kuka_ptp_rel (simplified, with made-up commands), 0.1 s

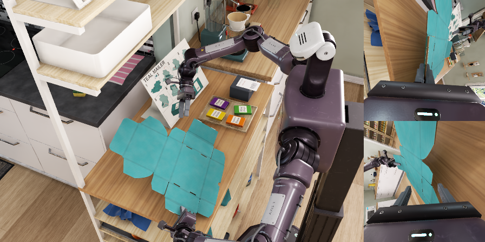R joints 88 48 -109 68 -51 55 90, 559 -201 187, -10 77 -63, 49 -51 -70, 70. L joints 33 74 -75 93 -11 41 95, 452 234 88, 31 -86 -40, -44 -50 74, 2. Torso joints 874. Base. Camera 176 1000 1374, 22 -68 -70, -96 -27 -5

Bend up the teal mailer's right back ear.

R: PTP_REL {A1 -0.17, A2 -2.35, A3 -1.12, A4 -3.31, A5 1.21, A6 3.70, A7 -2.61}
R: GRIP(64.6)
L: PTP_REL {A1 -1.90, A2 1.75, A3 0.16, A4 2.34, A5 4.11, A6 -0.77, A7 -1.62}
L: GRIP(0.5)
